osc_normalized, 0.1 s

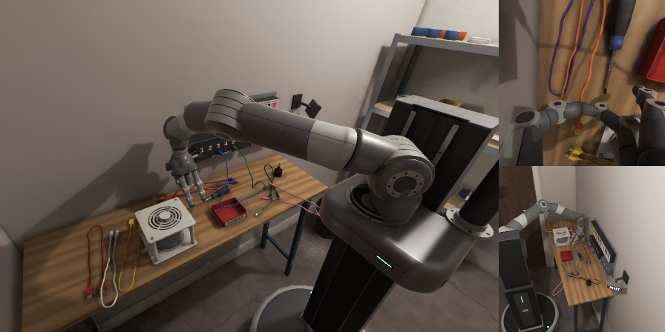R 312 -638 891, 0 2 -100, -14 99 2, 0, tips 0 -13 158, 30 97 175, 0 5 161, -30 101 174. Base. Camera 600 156 1562, -52 -65 -55, -81 59 7

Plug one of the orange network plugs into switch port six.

[-0.051, 0.026, 0.086, 0.000, 0.000, 0.000, 1.00, 0.000, 0.000, 0.000, 0.000, -0.010, 0.004, 0.000, 0.000, 0.000, 0.000, -0.009, 0.001, 0.000, 0.000, 0.000]
